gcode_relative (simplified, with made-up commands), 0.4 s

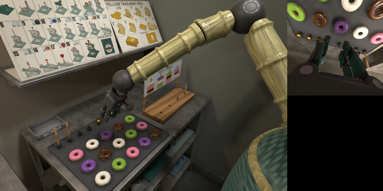R 713 207 145, 43 17 -89, -37 93 0, 36. Base. Camera 30 417 647, 75 -44 -49, -48 -87 4

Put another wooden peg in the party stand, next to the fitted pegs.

G91 G1 X17.8 Y95.5 Z-1.0
